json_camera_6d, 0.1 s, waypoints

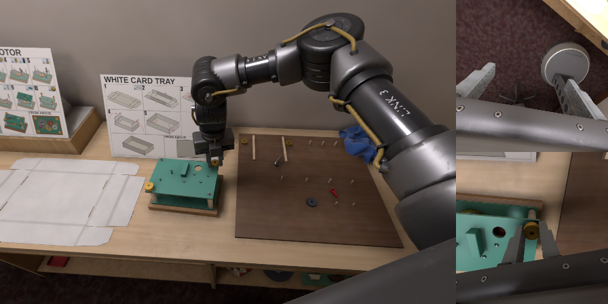R -41 33 687, 0 67 74, 98 -15 13, 23. L -510 208 268, 0 67 75, 96 -22 19, 110. Base. Head -17 48. Camera 650, 0 -67 -75
{"right": {"position": [-0.041, 0.033, 0.687], "rotation": [-0.200, -0.729, 0.654, 0.980, -0.149, 0.134], "gripper": 0.023}, "left": {"position": [-0.510, 0.208, 0.268], "rotation": [-0.291, -0.714, 0.637, 0.957, -0.217, 0.193], "gripper": 0.110}, "base": [0.000, 0.000, 0.000], "head": [-0.294, 0.842]}

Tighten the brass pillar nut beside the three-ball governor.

{"right": {"position": [-0.041, 0.033, 0.687], "rotation": [0.110, -0.740, 0.664, 0.994, 0.083, -0.072], "gripper": 0.017}, "left": {"position": [-0.510, 0.208, 0.268], "rotation": [-0.290, -0.714, 0.637, 0.957, -0.217, 0.194], "gripper": 0.110}, "base": [0.000, 0.000, 0.000], "head": [-0.308, 0.846]}
